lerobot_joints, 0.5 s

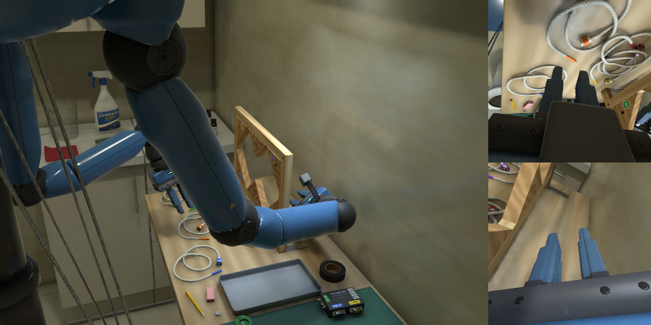R joints 14 18 61 73 -72 49, 625 -142 101, 46 82 -33, 80 -24 54, 25. L joints -10 -10 116 23 -93 86, 395 74 91, 14 -42 -90, 94 -24 26, 20. Torso joints 790. Base. Camera -307 -720 731, 69 58 -43, 65 -76 2
{"right_j1.pos": 14.0, "right_j2.pos": 18.4, "right_j3.pos": 60.7, "right_j4.pos": 73.2, "right_j5.pos": -71.9, "right_j6.pos": 49.2, "right_grip.pos": 27, "left_j1.pos": -9.8, "left_j2.pos": -10.2, "left_j3.pos": 116.2, "left_j4.pos": 22.7, "left_j5.pos": -92.5, "left_j6.pos": 86.1, "left_grip.pos": 21, "t1.pos": 789.8, "forward.pos": 0.0, "left.pos": 0.0, "turn_left.pos": 0.0}

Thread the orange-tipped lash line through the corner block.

{"right_j1.pos": 6.6, "right_j2.pos": 29.1, "right_j3.pos": 40.1, "right_j4.pos": 77.7, "right_j5.pos": -71.8, "right_j6.pos": 34.1, "right_grip.pos": 27, "left_j1.pos": -5.1, "left_j2.pos": -11.3, "left_j3.pos": 110.2, "left_j4.pos": 29.7, "left_j5.pos": -90.0, "left_j6.pos": 103.9, "left_grip.pos": 21, "t1.pos": 789.8, "forward.pos": 0.1, "left.pos": -0.1, "turn_left.pos": 0.0}
